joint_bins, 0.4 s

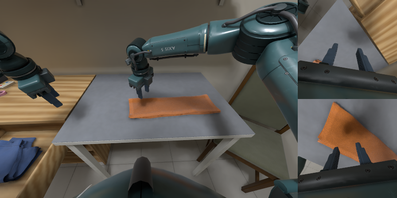R joints 114 6 -114 78 -72 75 15, 517 0 291, 16 -6 -99, 77 -62 16, 43. L joints 123 71 -108 113 97 -89 -14, 430 332 343, 20 -1 -98, 80 58 16, 49. Torso joints 297. Base. Head -3 41. Camera 113 -4 605, 75 -4 -66, -5 -100 0

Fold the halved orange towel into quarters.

120 108 125 101 136 134 171 99 128 128 128 128 128 128 128 113 128 128 128 128 128 128
